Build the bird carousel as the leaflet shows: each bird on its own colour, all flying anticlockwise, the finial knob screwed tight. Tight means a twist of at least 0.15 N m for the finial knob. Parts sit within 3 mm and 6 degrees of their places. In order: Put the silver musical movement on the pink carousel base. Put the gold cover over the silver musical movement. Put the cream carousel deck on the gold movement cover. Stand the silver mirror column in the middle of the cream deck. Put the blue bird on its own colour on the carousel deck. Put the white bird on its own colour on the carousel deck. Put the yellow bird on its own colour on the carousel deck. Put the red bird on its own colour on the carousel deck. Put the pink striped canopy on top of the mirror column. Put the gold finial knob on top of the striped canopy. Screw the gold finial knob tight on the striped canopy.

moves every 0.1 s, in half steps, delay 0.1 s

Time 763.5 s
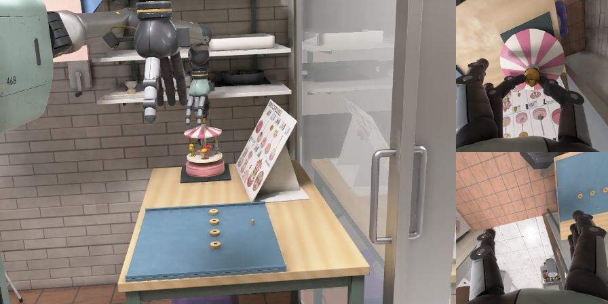C516 R465538468500600500512500599126t500425645i523574647m500574647r477574647e412451416 L470592704500600499539501592018t500519644i523423645m500483645r477422645e418503653

L496498498502522499500
L496498498500522500500
L496498498500524500500
L498498497502522499500
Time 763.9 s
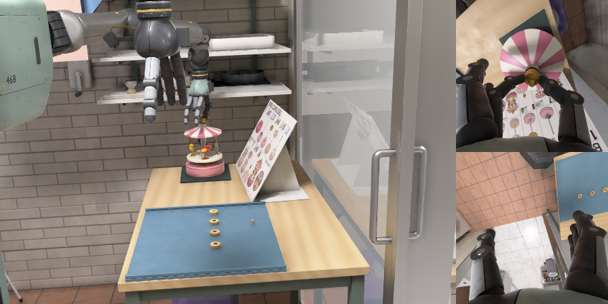C516 R465538468500600500512500599126t500425645i523574647m500574647r477574647e412451416 L470592704500600499554501584018t500519644i523423645m500483645r477422645e419504653

L496498498502516499500
L496498498500510500500
hold
hold
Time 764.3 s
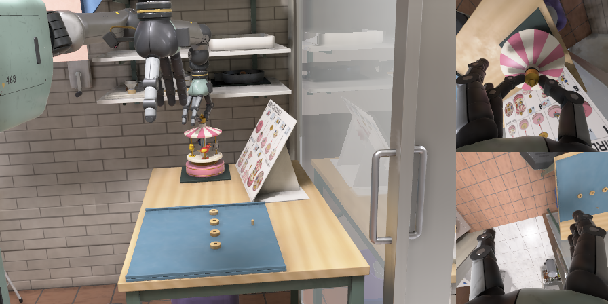C516 R465538468500600500512500599126t500425645i523574647m500574647r477574647e412451416 L470592704500600499563501578018t500519644i523423645m500483645r477422645e419504653

L496498498502500499500
hold
hold
hold
